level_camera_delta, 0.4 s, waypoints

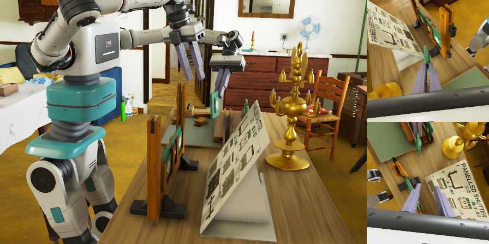R 43 213 1217, 30 94 14, 75 -15 -64, 38. L 138 313 1409, -26 72 -64, -88 9 46, 6. Base. Camera 546, 1 29 96, 100 -3 0

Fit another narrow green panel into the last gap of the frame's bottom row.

R510510515503503497500 L472472412499517496494 B500500500
